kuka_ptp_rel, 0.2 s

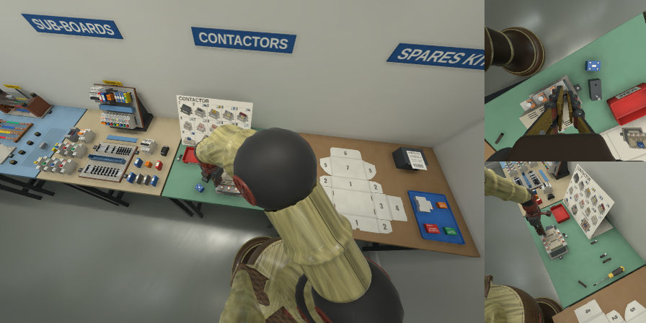R joints -64 14 36 94 0 36 -107, 268 477 131, 0 -1 -100, 16 99 -1, 8. Torso joints 261. Camera 33 226 933, 43 20 -88, 43 -90 0

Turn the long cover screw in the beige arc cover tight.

PTP_REL {A1 0.08, A2 0.25, A3 -0.07, A4 -0.35, A5 0.24, A6 0.07, A7 24.73}
GRIP(5.1)
